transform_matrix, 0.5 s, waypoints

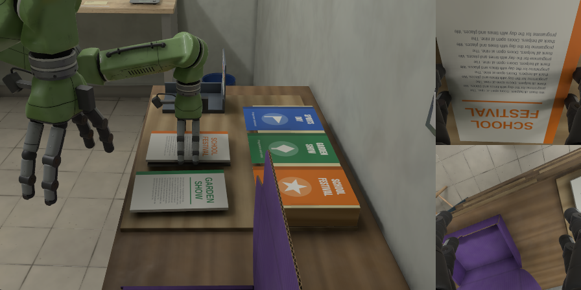R 568 -105 266, 0 0 -100, 0 100 0, 126, tips 18 -74 147, 18 74 147, -18 74 147, -18 -74 147. L 549 377 40, -1 0 -100, -37 93 0, 126, tips 18 80 143, 18 -79 144, -18 -80 143, -18 80 143. Base. Camera 969 -574 644, -29 81 -50, 94 34 2
right matrix: -1.000 0.000 0.000 0.568 0.000 1.000 -0.002 -0.105 0.000 -0.002 -1.000 0.266; gripper: 0.126; thumb: 0.018 -0.074 0.147; index: 0.018 0.074 0.147; middle: -0.018 0.074 0.147; ring: -0.018 -0.074 0.147
left matrix: -0.928 -0.372 -0.006 0.549 -0.372 0.928 -0.003 0.377 0.007 -0.001 -1.000 0.040; gripper: 0.126; thumb: 0.018 0.080 0.143; index: 0.018 -0.079 0.144; middle: -0.018 -0.080 0.143; ring: -0.018 0.080 0.143
base: 0.000 0.000 0.000

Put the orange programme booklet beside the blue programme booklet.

right matrix: -1.000 0.000 -0.001 0.568 0.000 1.000 -0.002 -0.106 0.001 -0.002 -1.000 0.266
left matrix: -0.928 -0.372 -0.006 0.546 -0.372 0.928 0.003 0.387 0.004 0.005 -1.000 0.028; thumb: 0.018 0.073 0.146; index: 0.018 -0.063 0.149; middle: -0.018 -0.062 0.149; ring: -0.018 0.062 0.150
base: 0.000 0.000 -0.001
